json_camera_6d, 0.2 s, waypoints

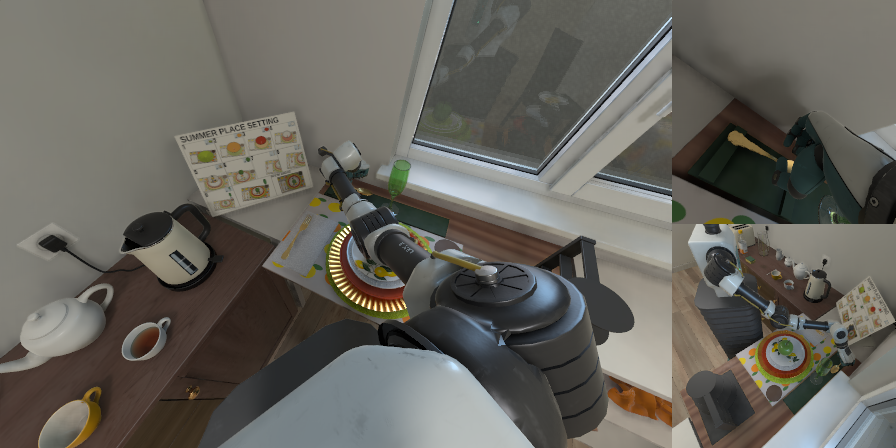R 67 -175 918, -1 61 79, 44 -71 55, 8, tips 17 30 106, 18 64 108, 7 44 74, -9 40 66, -21 39 60. Base. Camera 681, 0 -61 -79
{"arm": {"position": [0.067, -0.175, 0.918], "rotation": [-0.900, -0.352, 0.258, 0.436, -0.712, 0.550], "gripper": 0.008, "thumb": [0.017, 0.030, 0.106], "index": [0.018, 0.064, 0.108], "middle": [0.007, 0.044, 0.074], "ring": [-0.009, 0.040, 0.066], "little": [-0.021, 0.039, 0.060]}, "base": [0.000, 0.000, 0.000]}

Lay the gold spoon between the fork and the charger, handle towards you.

{"arm": {"position": [0.070, -0.175, 0.918], "rotation": [-0.900, -0.353, 0.257, 0.437, -0.712, 0.550], "gripper": 0.009, "thumb": [0.017, 0.030, 0.106], "index": [0.018, 0.064, 0.108], "middle": [0.007, 0.044, 0.074], "ring": [-0.009, 0.040, 0.065], "little": [-0.021, 0.039, 0.060]}, "base": [0.000, 0.000, 0.000]}
